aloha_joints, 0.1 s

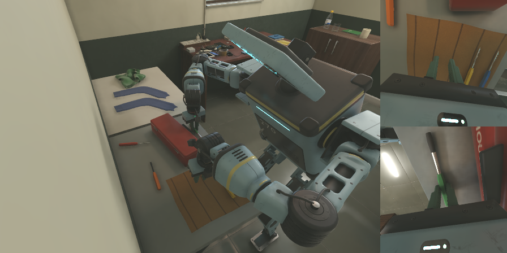R joints 113 80 -92 139 84 -87 -31, 332 -329 13, -5 -1 -100, 100 -1 -5, 15. L joints 121 19 -91 101 88 -79 -10, 480 -6 60, 6 -17 -98, -100 5 -7, 25. Torso joints 354. Base. Camera 730 408 719, -35 -69 -64, -89 46 -1
[2.117, 0.324, -1.581, 1.769, 1.533, -1.387, -0.183, 0.22, 1.974, 1.394, -1.600, 2.422, 1.470, -1.517, -0.532, 0.13, 0.354, 0.000, 0.000, 0.000]

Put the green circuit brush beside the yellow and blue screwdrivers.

[2.090, 0.262, -1.559, 1.599, 1.509, -1.302, -0.311, 0.25, 1.973, 1.395, -1.602, 2.420, 1.474, -1.517, -0.537, 0.08, 0.353, 0.000, 0.000, 0.000]
